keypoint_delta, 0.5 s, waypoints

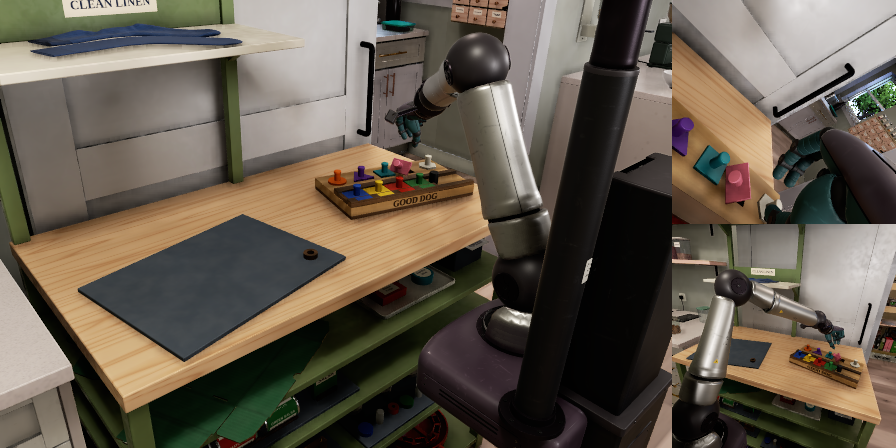R 203 471 1428, 17 91 38, -40 -28 87, 26, tips 15 26 123, 24 67 125, 6 67 124, -10 40 66, -21 39 59. Base. Camera 625, 1 45 89, 100 -2 0

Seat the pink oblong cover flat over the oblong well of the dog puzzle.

R462572512526479542514466541t499499501i500502501m500503501r500500500l500500500
